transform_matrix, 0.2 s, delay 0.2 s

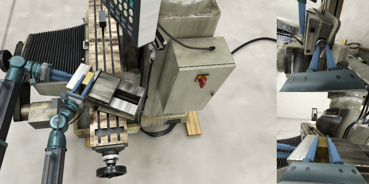R 870 437 103, 95 30 -4, 30 -95 1, 32. L 846 540 33, 52 -78 -33, -44 8 -89, 18. Camera 584 -29 898, 41 27 -87, 61 -79 5
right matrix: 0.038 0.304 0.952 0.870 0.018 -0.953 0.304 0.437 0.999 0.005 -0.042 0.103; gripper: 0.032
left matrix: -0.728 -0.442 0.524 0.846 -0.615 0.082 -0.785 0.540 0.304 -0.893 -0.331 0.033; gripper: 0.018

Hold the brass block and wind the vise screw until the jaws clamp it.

right matrix: 0.037 0.304 0.952 0.870 0.014 -0.953 0.303 0.436 0.999 0.002 -0.040 0.104; gripper: 0.000
left matrix: -0.728 -0.441 0.525 0.845 -0.616 0.082 -0.784 0.540 0.302 -0.894 -0.331 0.033; gripper: 0.000
